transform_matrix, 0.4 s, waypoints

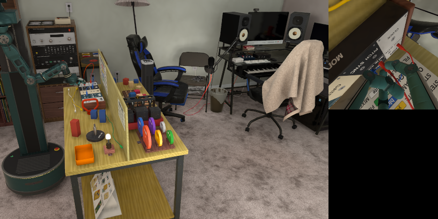R 0 501 920, -36 75 -56, -32 46 83, 20, tips 0 28 103, 11 6 150, -11 7 150. Base. Camera 2300 407 1792, -84 31 -45, 33 94 3
matrix: -0.875 -0.324 -0.359 0.000 -0.477 0.462 0.748 0.501 -0.077 0.826 -0.559 0.920; gripper: 0.020; thumb: 0.000 0.028 0.103; index: 0.011 0.006 0.150; middle: -0.011 0.007 0.150
base: 0.000 0.000 0.000

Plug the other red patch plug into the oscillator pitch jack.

matrix: -0.876 -0.316 -0.364 0.000 -0.477 0.456 0.752 0.501 -0.072 0.832 -0.550 0.907; gripper: 0.005; index: -0.001 -0.001 0.143; middle: 0.001 -0.001 0.143
